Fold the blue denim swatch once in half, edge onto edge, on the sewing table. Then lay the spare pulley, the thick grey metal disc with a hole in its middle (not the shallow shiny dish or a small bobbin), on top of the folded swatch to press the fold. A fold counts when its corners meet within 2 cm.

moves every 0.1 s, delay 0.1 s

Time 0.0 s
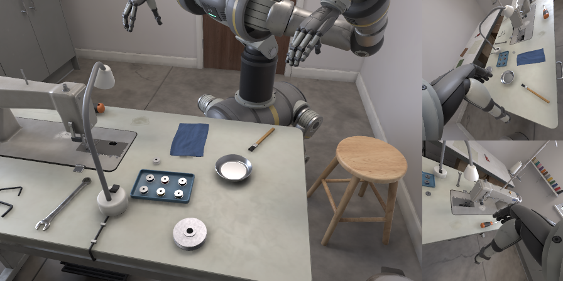C539 R448575486500600500417500444081t513490603i518589604m503590605r489590602l476588586e412537557 L555575429500600500583500556081t513510603i518411604m503410605r489410602l476412586e616585479

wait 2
Li501500500r500509501l500502501
Lm501500500r500536496l502520506
Li502500500m502500500r502553473l505545497
R500500500 L500500500r502542457l506551473
Lr502518463l503530461
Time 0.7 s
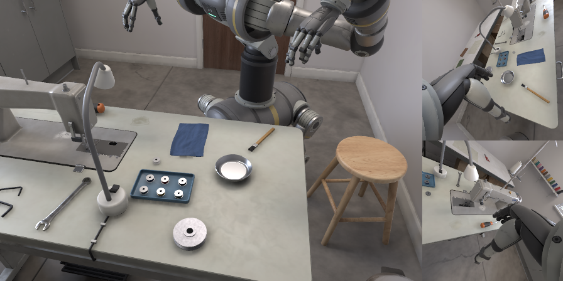C539 R448575486500600500417500444081t513490603i518589604m503590605r489590602l476588586e412537557 L555575429500600500583500556081t513510603i519411604m504410605r489449595l479436591e616585479

Ll501509472
Ll500499487
Lr500500496l501500495
R500499500
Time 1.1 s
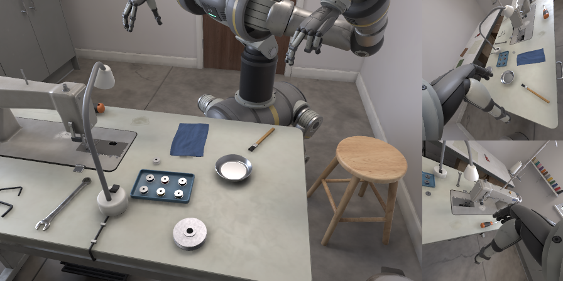C539 R448575486500600500417500444081t513490603i518589604m503590605r489590602l476588586e412537557 L555575429500600500583500556081t513511603i520411604m505410605r491467559l482468553e616585479

R500497500 L500501500r500500498
R501494501e502498501 Le502498501
R501492501e503496502 Le504496501
R502490501499500501500e505493504 L500500500e505494502
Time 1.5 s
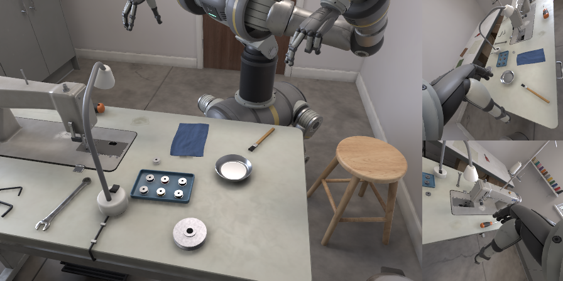C539 R448575486500600500417500444081t513490603i518589604m503590605r489590602l476588586e413536557 L555575429500600500583500556081t513511603i520411604m505410605r492467556l482468550e616585479

R501489500e506491505 Le505494502
R500488500e507489506 Le505493502
R500486500e508487507 Le506492503
R500483501e510484508 L500501500e508490503
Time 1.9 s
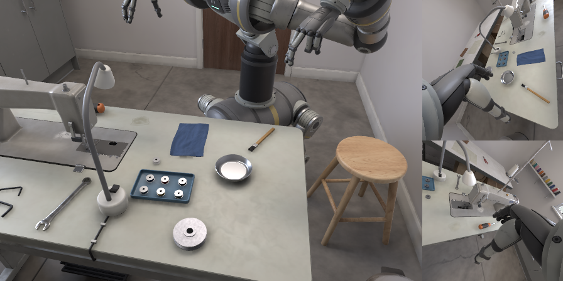C539 R449569486499600499417499444081t513490603i518589604m503590605r489590602l476588586e415532559 L555575429500600500583500556081t513511603i520411604m505410605r492467556l482468550e619582480

R500482501e511483510 Le509489503
R501481500e512481510 Le509488503
R501480500e513480510 Le509487503
R500480500500500500500e514480510 Le510487503
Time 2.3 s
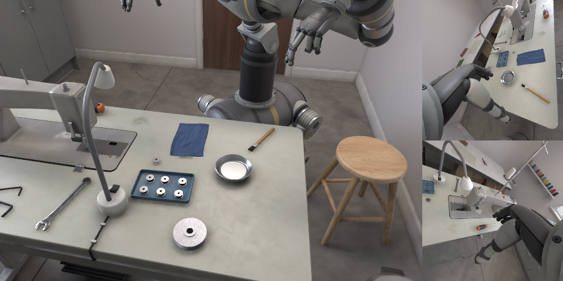C539 R449560486499600499417499444081t513490603i518589604m503590605r489590602l476588586e420524563 L555575429500600500583500556081t513511603i520411604m505410605r492467556l482468550e622577482

R500479500e515479511 Le510485503
R500478500e515478511 Le510484503
R499479500e515478510 L500501500e509485503
R499480500e514480509 Le509486503
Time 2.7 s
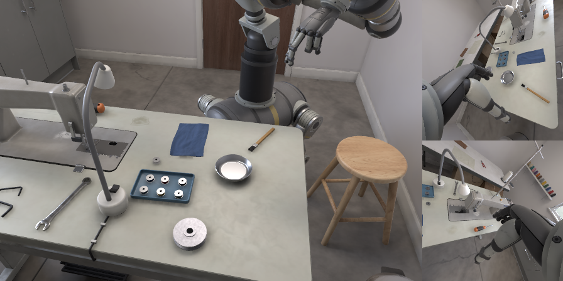C539 R450550486499600499417498444081t513490603i518589604m503590605r489590602l476588586e427515568 L555575429500600500583500556081t513511603i520411604m505410605r492467556l482468550e627571483

R500479500e514480508 Le508485502
R500479500e514480507 Le508485502
R499480499e514480506 Le507486502
R499481499e513481506 L500500500e507486502
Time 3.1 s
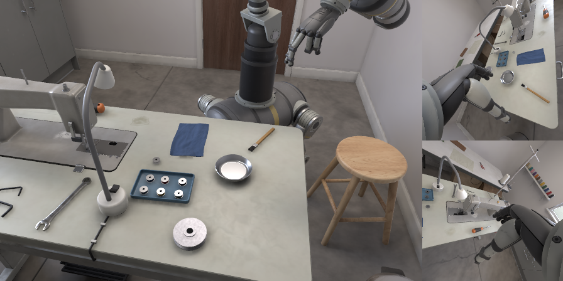C539 R449541487499600499417499444081t513490603i518589604m503590605r489590602l476588586e433506571 L555575429500600500583500556081t513511603i520411604m505410605r492467556l482468550e631565484

R500482500e512482505 Le507486502
R500483500e511484504 Le506487502
R499484499e511484504 L500499500e505487502
R499486499e511483504 Le506484502
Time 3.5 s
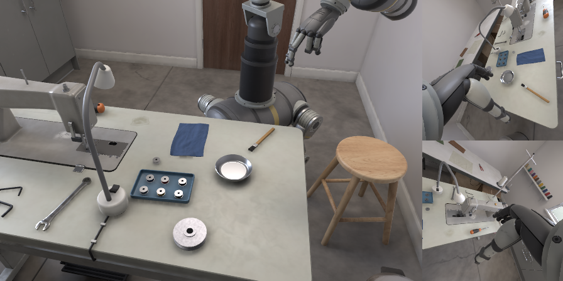C539 R449533486499600499417499444081t513490603i518589604m503590605r489590602l476588586e438498574 L555575429500600500583500556081t513511603i520411604m505410605r492467556l482468550e633559485

R500488500500500500500e510484503 Le505484502
R499490500501500499500e507488502 Le504488501
R499492499e505491501 Le502492501
R498494499e503495501 L500499500
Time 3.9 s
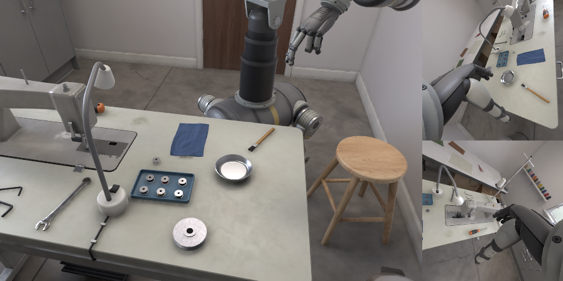C539 R449527486500600500417499444081t513490603i518589604m503590605r489590602l476588586e443491575 L556575429500600500583500556081t513511603i520411604m505410605r492467556l482468550e636552486

R499493500e503494501 L500497500
hold
hold
R499500499
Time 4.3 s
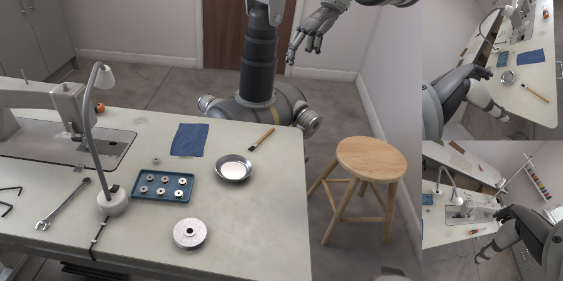C539 R449526486500600500417500444081t513490603i518589604m503590605r489590602l476588586e444489575 L556575429500600500583500556081t513511603i520411604m505410605r492467556l482468550e636551486

hold
hold
hold
L492506502500497500500t500498501i500504501m500502500
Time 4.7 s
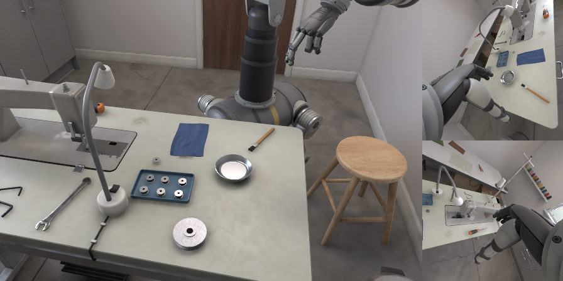C539 R448526486500600500417500444081t513490603i518589604m503590605r489590602l476588586e444489575 L555575429500600500583500556081t513511603i520411604m505410605r492467556l482468550e636551486

L482513505500494500500t500495501i500508501m500505500
L472520507500491500500t500492501i500510501m500508500
L465526509500489500500t500491501i500510500m500510500
L461529510500487500500t500490500i500510500m500511500
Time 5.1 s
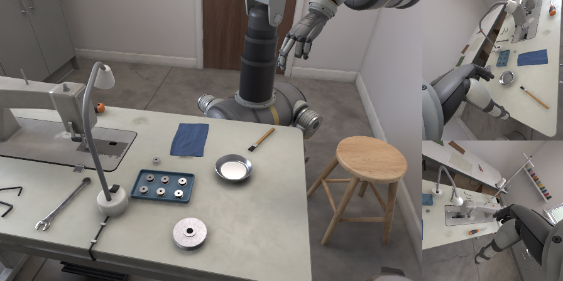C539 R448526486500600500417500444081t513490603i518589604m503590605r489590602l476588586e444489575 L548580431500600500578500563075t513505604i520419606m505416605r492467556l482468550e634551483

L460529511500487501500t500489500i500510500m500511500
L462527510500488501500t500489500i500511500m500511500
L465526510500488500500t500490500i500511500m500511500
L467526509500488500500t500489500i500510500m500511500e466513479
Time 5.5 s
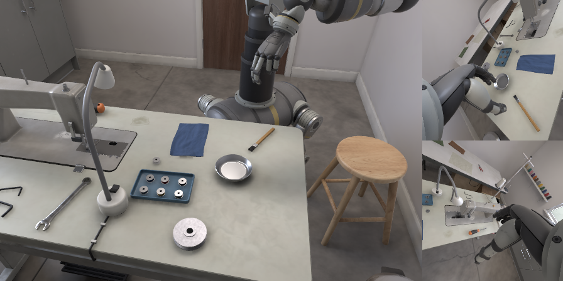C539 R448526486500600500417500444081t513490603i518589604m503590605r489590602l476588586e444489575 L531593436500600500565500576049t513492605i520433606m505430605r492467556l482468550e624550471

L467527509500488501500t500490500i500505500m500505500e464534493
L465528510500488501500t500497500i500503500m500505500e460549504
L462529511500488500500t500497500m500504500e454553511
L459529512500488500500t500497499i500503499m500502499
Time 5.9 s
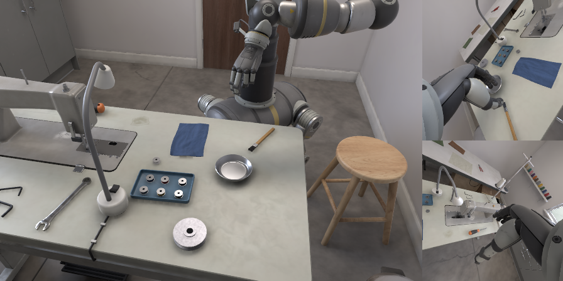C539 R448526486500600500417500444081t513490603i518589604m503590605r489590602l476588586e444489575 L517604439500600500549500587028t513481605i520442606m505439605r492467556l482468550e608562466

L459529512500487500500t501487497i499507498m500505498r500499498l500499499
L460530512500487500500t500498500i501500500m500501500r500499500l500499500
L460530511500487500500t500495499i500502500m500503500r500500499
L462531511500487500500t499505501i500497501m500499501r500500501l500500501
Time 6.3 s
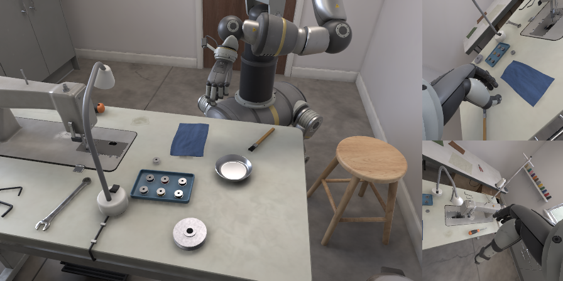C539 R448526486500600500417500444081t513490603i518589604m503590605r489590602l476588586e444489575 L501616444500600500534500594017t513474603i519446604m505444604r492466555l482467549e586581474

L468533509500488500500
L477532507500490501500
L488526503500492501500
L496517501499495500500
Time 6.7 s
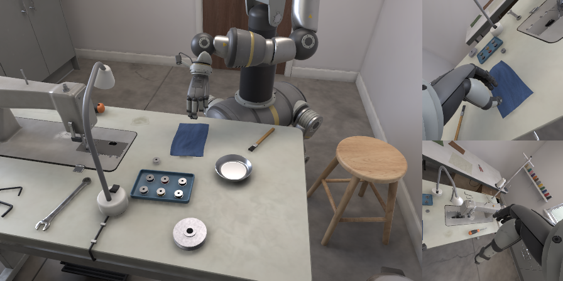C539 R448526486500600500417500444081t513490603i518589604m503590605r489590602l476588586e444489575 L485631448500600500514500599022t512478604i520444605m505443605r492466556l482467550e568589483

L500508500
hold
hold
hold
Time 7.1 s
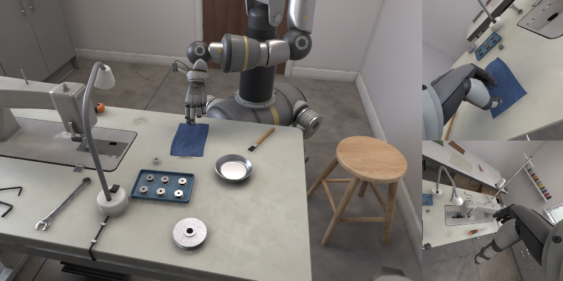C539 R448526486500600500417500444081t513490603i518589604m503590605r489590602l476588586e444489575 L484636449500600499510501600023t512479604i519443605m505443605r492466556l482467550e565591485

L500500500
hold
L500505500
L500512501e500500500
L500515501
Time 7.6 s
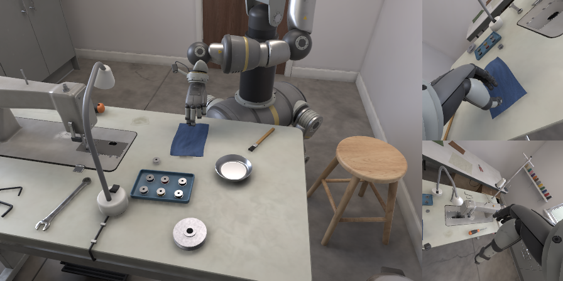C539 R448526486500600500417500444081t513490603i518589604m503590605r489590602l476588586e444489575 L484638449500600500510500600023t512479604i519443605m505443605r492466556l482467550e565591485

L500513501
L500510501
L500507501
L501504500
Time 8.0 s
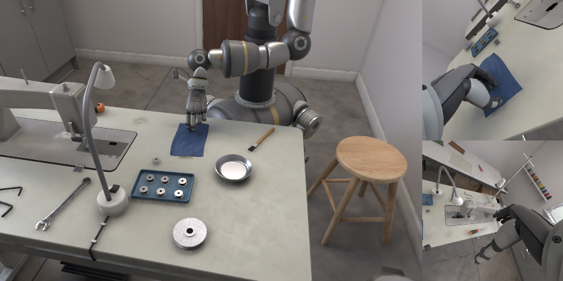C539 R448526486500600500417500444081t513490603i518589604m503590605r489590602l476588586e444489575 L484643449500600499510501600023t512479604i519443605m505443605r492466556l482467550e565591486

hold
hold
Lt500499500i501501500m500501500
Lt500496500i500505500m500504500
Li500505500m500505500
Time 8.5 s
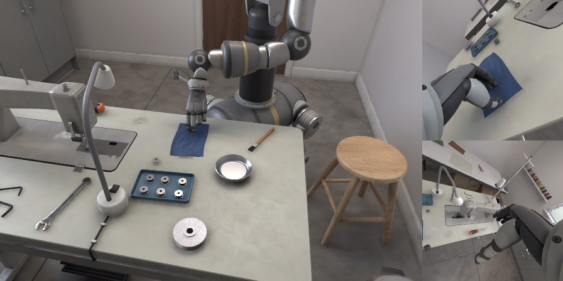C539 R448526486500600500417500444081t513490603i518589604m503590605r489590602l476588586e444489575 L484643449500600499510501600022t512478604i520444605m505444605r492466556l482467550e565591486

Lt500496500i500506500m500505500
Lt500496500i500506500m500505500
Li500506500m500505500
Lt500496500i500506500m500505500
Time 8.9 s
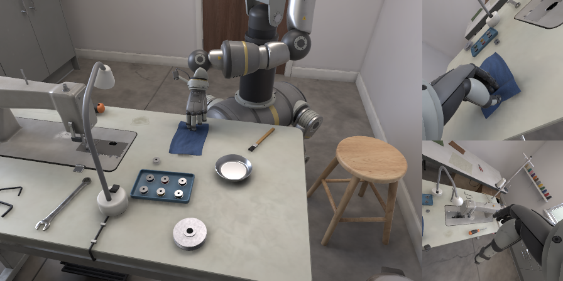C539 R448526486500600500417500444081t513490603i518589604m503590605r489590602l476588586e444489575 L484643449500600499510501600010t512474604i520451606m505450605r492466556l482467550e565591486

Lt500496500i500506500m500505500
Lt500496500i500506499m500505500
Lt500496500i500506498m500505500
Lt500496500m500505500
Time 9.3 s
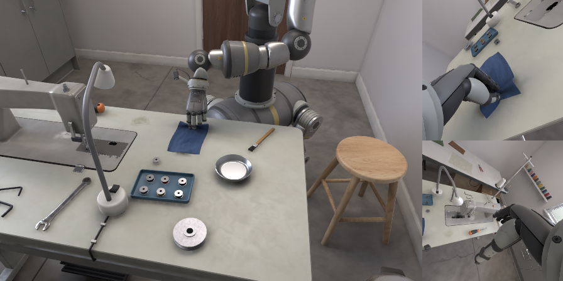C539 R448526486500600500417500444081t513490603i518589604m503590605r489590602l476588586e444489575 L484643449500600499510501600000t512470604i520458605m505457605r492466556l482467550e565591486

Lt500495500m500505500
L500502500
Lt501490497i498503499m499505497r500500499l500500499
Lt502480492i497507497m499509494r500500497l500500498
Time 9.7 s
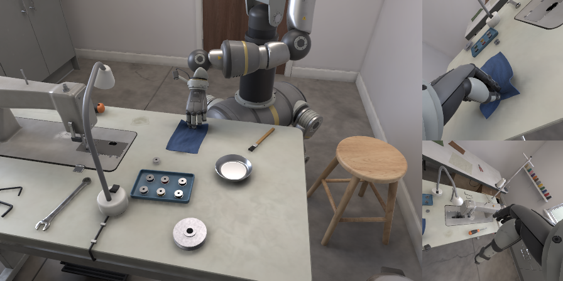C539 R448525486500600500417500444081t513490603i518589604m503590605r489590602l476588586e444489575 L484643449500600499510501600000t512470606i521460605m506460606r492466556l482467550e565591486

Lt504473487i495511495m498513492
L501502500501500500500t504474488r500500498l501500498
L500496499504500500500r500500498l501499498
L500489497508500499500r500500498
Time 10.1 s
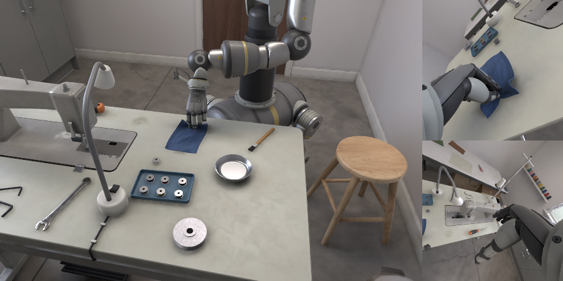C539 R448525486500600500417500444081t513490603i518589604m503590605r489590602l476588586e444489575 L484643449500600500510500600000t513467605i522461605m505460606r492466553l482467548e565591486

L499482492512500499500t503474488m498513492r500500498l500500498
L499480488514500499500r500500498l500500498
L498481484514500498500r500500498
L498485482514500498500r500500498l500500498
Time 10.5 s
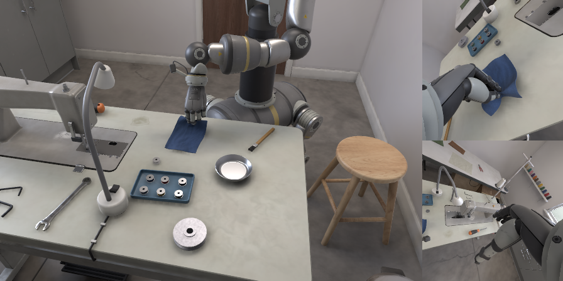C539 R448525486500600500417500444081t513490603i518589604m503590605r489590602l476588586e444489575 L484636446502598519510481598000t513467605i522461605m505460606r492466550l482466545e563589482

L498489483512500499500r500499498
L499492486509500499500l500499498
L500495492505500499500
L500499497502500500500r500499499
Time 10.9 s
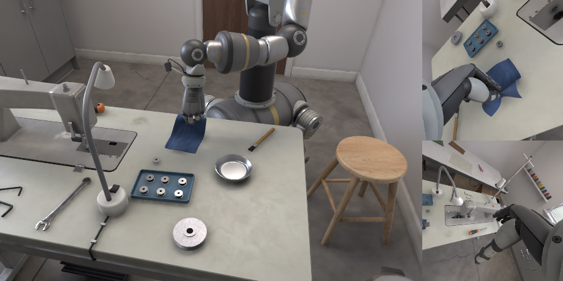C539 R448525486500600500417500444081t513490603i518589604m503590605r489590602l476588586e444489575 L483631439504594534509466593000t513467605i522460605m505460606r492465548l482465543e558584477

hold
L500500500
L500500499r499499499
L494502493503503499500
L488504485508507498500
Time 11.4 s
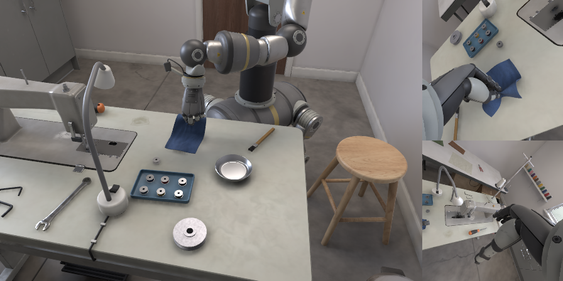C539 R448525486500600500417500444081t513490603i518589604m503590605r489590602l476588586e444489575 L483631439503594535509465593000t513467605i522460605m505460606r492464547l482465543e558584476

L484509480512510498500
L485514478513511498500
L489516481511510498500
L493517486509509498500
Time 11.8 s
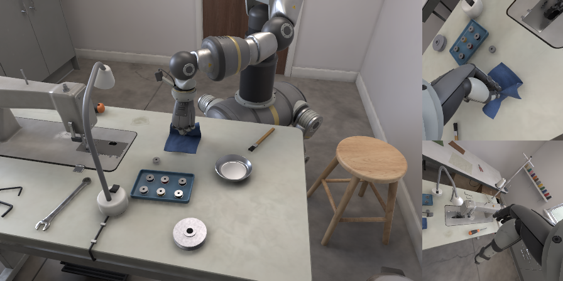C539 R448526486500600500417500444081t513490603i518589604m503590605r489590602l476588586e444489575 L478634433511588547518452586000t513467605i522460605m505460606r491464547l482465543e544576472

L497512492506506498500
hold
L501502500500500500500
hold
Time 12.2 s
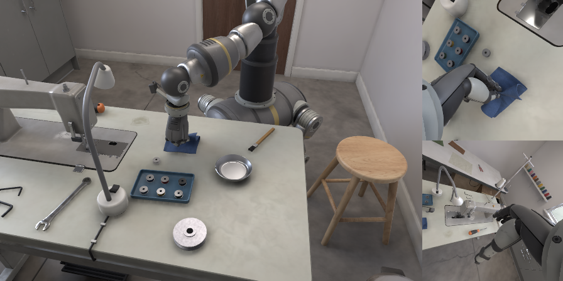C539 R448526486500600500417500444081t513490603i518589604m503590605r489590602l476588586e444489575 L475639428519581555526442577000t513467605i522460605m505460606r491464547l482465543e532567470

hold
hold
L500500498
L500500496
L500500496
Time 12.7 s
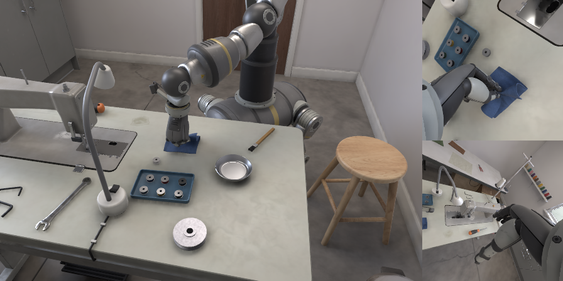C539 R448526486500600500417500444081t513490603i518589604m503590605r489590602l476588586e444489575 L476639428518582555526442577000t513467605i522460605m505460606r491464547l482465543e532567470

L500500497
hold
hold
hold
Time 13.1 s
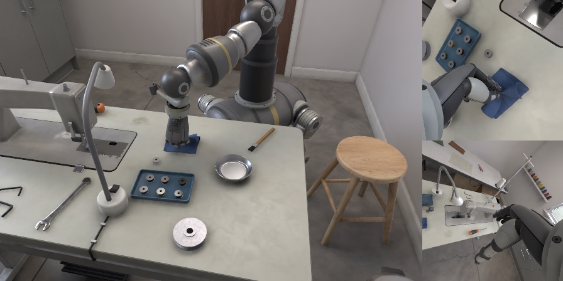C539 R448526486500600500417500444081t513490603i518589604m503590605r489590602l476588586e444489575 L475639426518582555526442577000t513467605i522460605m505460606r491464547l482465543e531565470

Lt502478490i495509496m498511493r500500501
Lt501489495i497501499m500502497r500500503l501502502
Lt500503499i498490501m500491499r500502506l500501504
Lt499508500i498488500m500487499r500502507l500501504
Lt499510501i499487500m499488500
Li499493500
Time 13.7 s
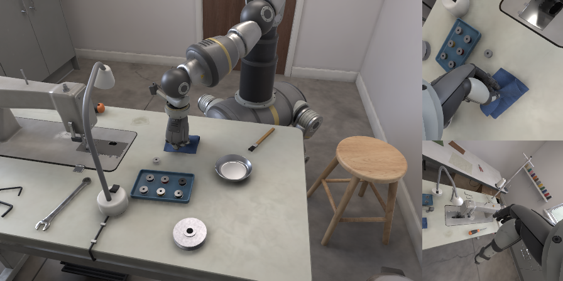C539 R448526486500600500417500444081t513490603i518589604m503590605r489590602l476588586e444489575 L475639426518582555526442577000t513467604i521455605m506455605r491465551l482466546e531566470

Lt500503500m500498500r500500501l500500501
Li500501500m500501500l500500501
L498497495499500501500l501500501
L496491488496500502500l501500501
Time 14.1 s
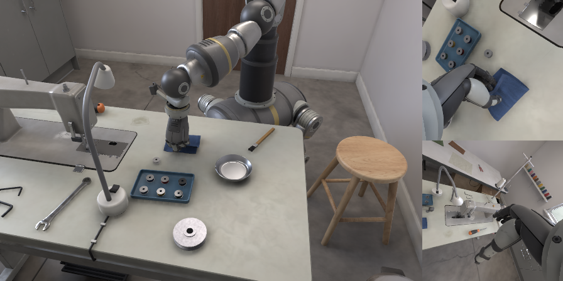C539 R448526486500600500417500444081t513490603i518589604m503590605r489590602l476588586e444489575 L475639426518582555526442577017t513476604i520446605m505446605r491466555l481467548e531566470

L495483485492500502500
L496478488488500503500t500499500l500500501
L499476492486500505500
L502476493484500505500
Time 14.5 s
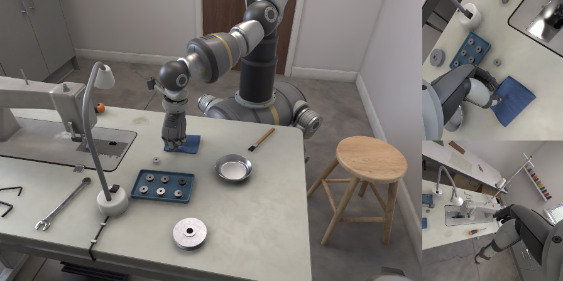C539 R448526486500600500417500444081t513490603i518589604m503590605r489590602l476588586e444489575 L474634421516587548527450582016t513476604i520447605m505447605r491466555l482467549e535567468

L503480487486500505500
L504487477490501504500
L506494467493502503500
L508500459494502502500
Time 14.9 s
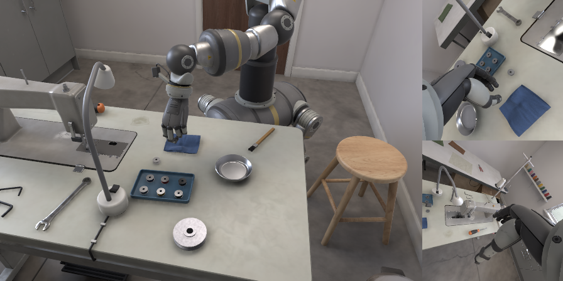C539 R448525486500600500417500444081t513490603i518589604m503590605r489590602l476588586e444489575 L474625414509596526531472591015t513475604i520447605m505447605r491466555l482467549e545571467

L507502462496502502500
L505502472497502502500
L503501485498501501500
L501501494
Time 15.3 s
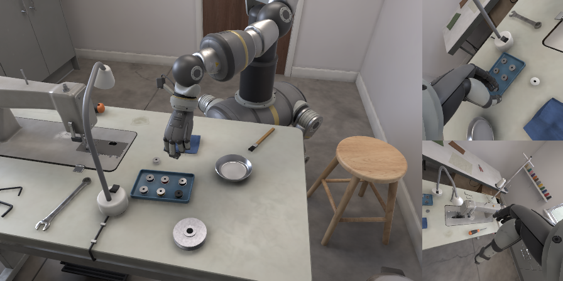C539 R448526486500600500417500444081t513490603i518589604m503590605r489590602l476588586e444489575 L477625398506598520534479592015t513475604i520447605m505447605r491466555l482467549e541565463

hold
hold
L500500501
hold
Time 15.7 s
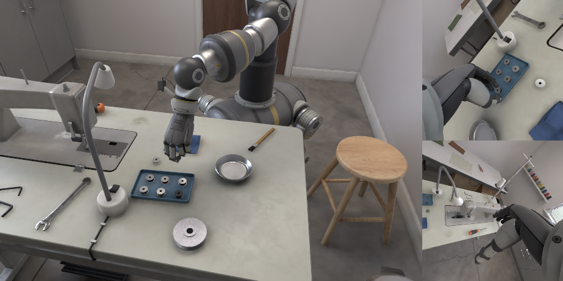C539 R448526486500600500417500444081t513490603i518589604m503590605r489590602l476588586e444489575 L478625396506598519535480592015t513475604i520447605m505447605r491466555l482467549e540564463

hold
R500501500 L500499500
R500503500 Le504502497
R499507500e496509498 L500499500e506507496
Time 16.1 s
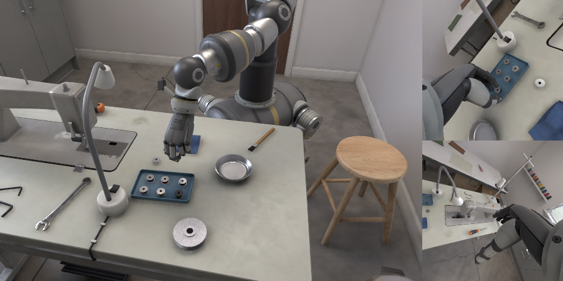C539 R448526486500600500417500444081t513490603i518589604m503590605r489590602l476588586e444489575 L478625397506598519535480592015t513475604i520447605m505447605r491466555l482467549e540564463

R499509499e495512497 Le507512495
R499512499500500499500e494513497 L499499499e508515494
R500513499e493515497 Le509518493
R499515500e491517496 L500498500e510520492
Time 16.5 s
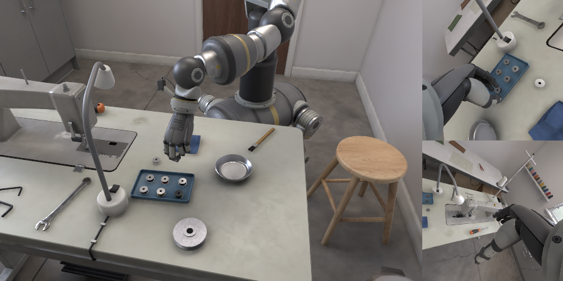C539 R448531486501600500417501444081t513490603i518589604m503590605r489590602l476588586e442494575 L477625397507598519535480592015t513475604i520447605m505447605r491466555l482467549e543568461

R499517500501500500500e490519495 L500498500e510522491
R499519500e488521494 Le509523490
R500520499e487522494 Le508523489
R500520499e486523493 Le508523489
